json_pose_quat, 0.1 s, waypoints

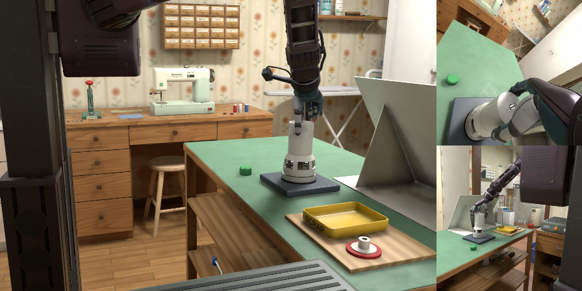R 497 -69 147, 0 0 -100, 55 83 1, 66, tips 13 0 104, 20 79 105, 5 79 106, -8 34 55, -18 33 50. Base. Camera 93 -977 334, 21 95 -23, 98 -21 0
{"arm": {"position": [0.497, -0.069, 0.147], "rotation": [0.001, 0.289, 0.957, 0.003], "gripper": 0.066, "thumb": [0.013, 0.000, 0.104], "index": [0.020, 0.079, 0.105], "middle": [0.005, 0.079, 0.106], "ring": [-0.008, 0.034, 0.055], "little": [-0.018, 0.033, 0.050]}, "base": [0.000, 0.000, 0.000]}

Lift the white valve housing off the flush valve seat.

{"arm": {"position": [0.495, -0.067, 0.147], "rotation": [-0.004, 0.321, 0.947, 0.003], "thumb": [0.013, 0.000, 0.105], "index": [0.019, 0.079, 0.105]}, "base": [0.001, 0.000, 0.001]}
